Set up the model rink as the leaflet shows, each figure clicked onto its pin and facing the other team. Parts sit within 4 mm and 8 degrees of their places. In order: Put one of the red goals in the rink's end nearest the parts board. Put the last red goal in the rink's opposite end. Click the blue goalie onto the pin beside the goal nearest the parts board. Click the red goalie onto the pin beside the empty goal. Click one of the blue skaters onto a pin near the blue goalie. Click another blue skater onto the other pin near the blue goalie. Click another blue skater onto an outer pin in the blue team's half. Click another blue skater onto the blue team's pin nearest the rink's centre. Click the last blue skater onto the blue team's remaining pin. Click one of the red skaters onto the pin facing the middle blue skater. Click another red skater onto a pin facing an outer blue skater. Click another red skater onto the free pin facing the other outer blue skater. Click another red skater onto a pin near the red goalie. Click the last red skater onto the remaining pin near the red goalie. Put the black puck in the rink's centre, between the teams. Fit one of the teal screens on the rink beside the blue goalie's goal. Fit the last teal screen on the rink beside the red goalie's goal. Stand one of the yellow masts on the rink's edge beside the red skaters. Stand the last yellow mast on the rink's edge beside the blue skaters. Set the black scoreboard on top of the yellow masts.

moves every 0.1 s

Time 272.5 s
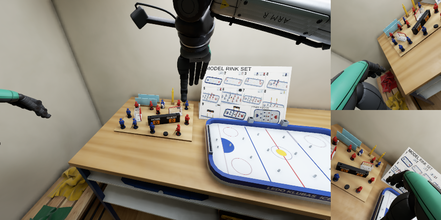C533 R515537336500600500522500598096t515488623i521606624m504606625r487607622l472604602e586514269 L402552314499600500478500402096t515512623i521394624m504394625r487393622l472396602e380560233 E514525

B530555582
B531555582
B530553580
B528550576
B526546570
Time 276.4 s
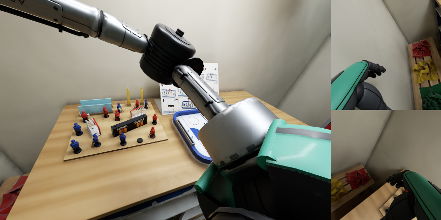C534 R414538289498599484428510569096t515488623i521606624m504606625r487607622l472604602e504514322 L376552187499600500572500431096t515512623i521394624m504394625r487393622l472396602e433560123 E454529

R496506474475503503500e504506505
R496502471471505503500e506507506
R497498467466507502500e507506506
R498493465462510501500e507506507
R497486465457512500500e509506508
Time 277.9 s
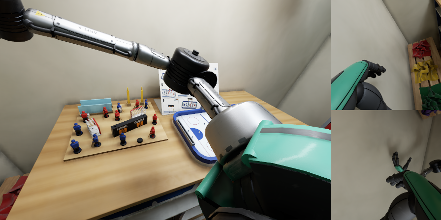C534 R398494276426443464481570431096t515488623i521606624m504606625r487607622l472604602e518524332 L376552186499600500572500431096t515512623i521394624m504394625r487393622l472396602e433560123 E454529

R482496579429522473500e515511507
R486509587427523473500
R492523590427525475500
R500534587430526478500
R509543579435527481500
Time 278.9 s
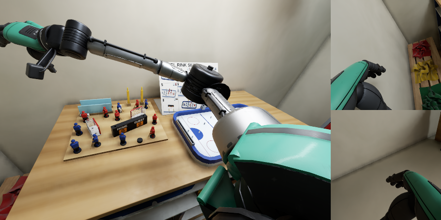C534 R404532350446569547420441495096t515488623i521606624m504606625r487607622l472604602e531534337 L376552186500600500572500431096t515512623i521394624m504394625r487393622l472396602e433560123 E454529

R535546518459525487500
R535543510464523488500
R533535505469521489500
R531531502474519489500
R528525500478517490500
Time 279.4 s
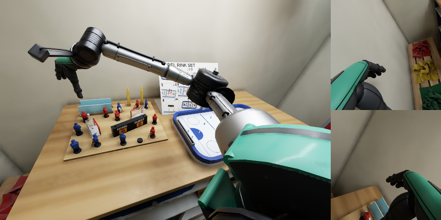C534 R422554353475596510421474556096t515488623i521606624m504606625r487607622l472604602e536537338 L376552186499600500572500431096t515512623i521394624m504394625r487393622l472396602e433560123 E454529

R524520498482514491500
R519515497486511493500
R515511497490508495500
R510507498493505496500
R505503499496503498500
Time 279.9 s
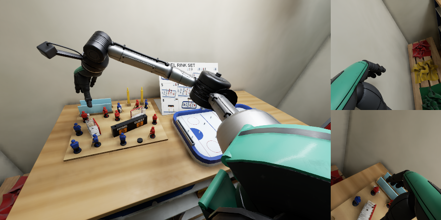C534 R432562352486599490431498573096t515488623i521606624m504606625r487607622l472604602e539538338 L376552187499600500572500431096t515512623i521394624m504394625r487393622l472396602e433560123 E454529

hold
hold
hold
Rm500499500
Ri498500500m500488501r500494501l500499501
Ri496500500m500457488r500467498l502482507
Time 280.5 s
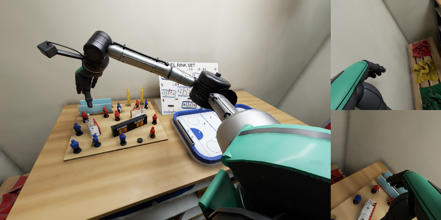C534 R432562352486598489432499573096t515488623i520606624m504599626r487603622l472603603e538538338 L376552187499600500572500431096t515512623i521394624m504394625r487393622l472396602e433560123 E454529

Ri495500500m501442464r502438474l505451500
Rm502456455r502444453l507437474
Ri498500500m502480465r503469452l505456454
Rm501495485l503484459
Rm501498493l500500480
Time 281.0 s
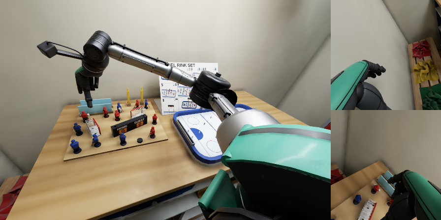C534 R432562351486598489432499573072t515488623i516605624m506544579r490540571l478538564e538538338 L376552187499600500572500431096t515512623i521394624m504394625r487393622l472396602e433560123 E454529

Rm500499495l501500496
R500503500t500505501i500496501r500501496l501500497
R500512500
R500524500t500505501i500496501
R500535501i500497501e505510500
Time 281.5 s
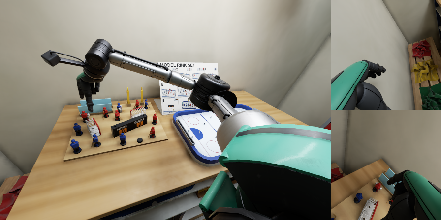C534 R432569352487598489432499573064t515493624i516601625m506543574r490540567l479539559e539540338 L376552187499600500572500431096t515512623i521394624m504394625r487393622l472396602e433560123 E454529

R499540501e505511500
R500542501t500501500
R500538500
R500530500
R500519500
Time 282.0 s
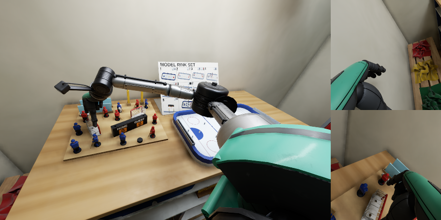C534 R432587352487598489432499573062t515494624i516599626m506543574r490540567l479539559e541546338 L376551186499600500572500431096t515512623i521394624m504394625r487393622l472396602e433560123 E454529

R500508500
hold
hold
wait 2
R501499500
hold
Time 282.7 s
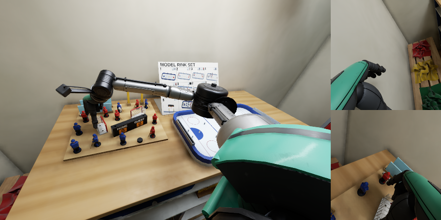C534 R432588352486598489432499573062t515494624i516599626m506543574r490540567l479539559e541546338 L376551186499600500572500431096t515512623i521394624m504394625r487393622l472396602e433560123 E454529

hold
hold
R506496505500501500500
R512493510500503500500
R515497513500504500500
R513504511500504500500
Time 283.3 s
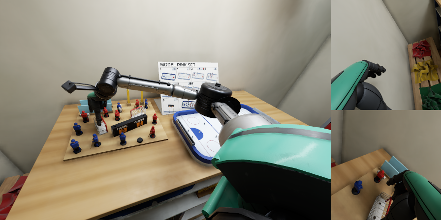C534 R435586355486598490435499576062t515494624i516599626m506543574r490540567l479539559e544546338 L376551186499600500572500431096t515512623i521394624m504394625r487393622l472396602e433560123 E454529

R508506506
hold
hold
hold
hold
R500508500
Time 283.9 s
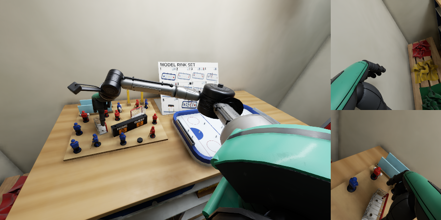C534 R437588357486598490436499577062t515494624i516599626m506543574r490540567l479539559e546546338 L376551186499600500572500431096t515512623i521394624m504394625r487393622l472396602e433560123 E454529

R500516500
R500518500
R500512500
R500507500
hold
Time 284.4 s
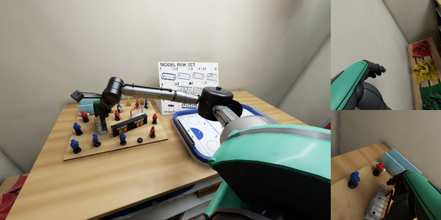C534 R437594357486598490436499577062t515494624i516599626m506543574r490540567l479539559e546549337 L376551186499600500572500431096t515512623i521394624m504394625r487393622l472396602e433560123 E454529

hold
hold
R500500500499501500500t500506500i500496499e499496500
R499501501499502500500
R499500501500502500500i499496499
Rt499505500i499494500
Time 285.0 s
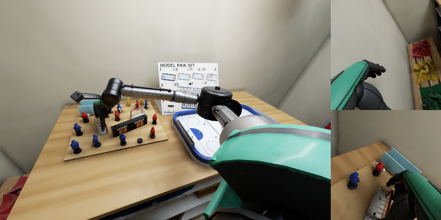C534 R437595357486598489438499578054t515500624i515594625m506543574r490540567l479539559e545548337 L376552187499600500572500431096t515512623i521394624m504394625r487393622l472396602e433560123 E454529

Rt500506500i500493500
Ri500493500
Rt500505500i500494500
Rt500506501i500493501r500500499
R500498500t500513500i501487500m500500497r500500497l500500498
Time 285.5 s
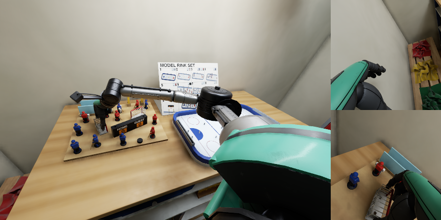C534 R437595357486598490438499578047t515504624i515588625m506543574r490540567l479539559e545548337 L376552187499600500572500431096t515512623i521394624m504394625r487393622l472396602e433560123 E454529

R501495500t501519500i502482500
R501488500i501482499m500500497r500500497l501500497
R503480500t501519499i501482499m500500497r500500497
R508468499500501500500m500500497r500500497l501501497
R516458499m500500497r500500497
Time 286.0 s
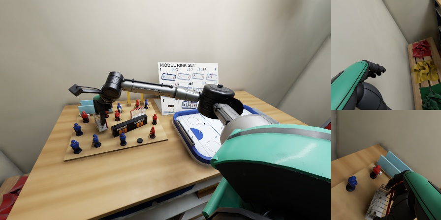C534 R438588357486598490438499579045t515505625i515587625m506543569r490540562l479539556e547546337 L376552187499600500572500431096t515512623i521394624m504394625r487393622l472396602e433560123 E454529

R528457499500502500500m500500497r500500497l500500498
R540462499500503500500m500500497r500501497l500500498
R550473499499505500500
R556483499499505500500m500500497r500501497l500501498
R559492498499505499500
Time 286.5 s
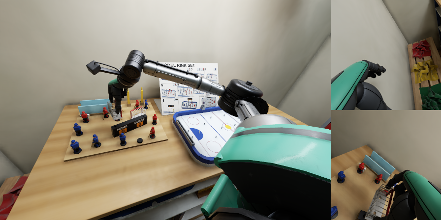C534 R459571357484598491443499582045t515505625i515587625m506543565r490541558l479540552e565540335 L376552187500600500572500431096t515512623i521394624m504394625r487393622l472396602e433560123 E454529

R560497498500505499500
R560499498500505499500m500501499r500501499l500501499
R560500498499505499500
R559500498499505500500
R559501499500505500500m500501499r500502499l500501500e546493456
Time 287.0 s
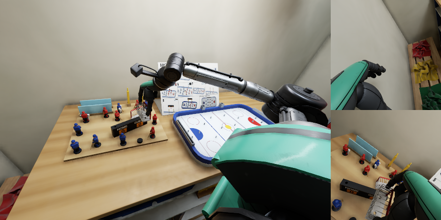C534 R489570356484598492451499587046t515505625i515587625m506544563r490542556l478541551e592536319 L376552187500600500572500431096t515512623i521394624m504394625r487393622l472396602e433560123 E454529

R559501498500505499500e541496453
R559502498499504499500
R559504498499504500500
R559506499500505500500
R559509498500505499500
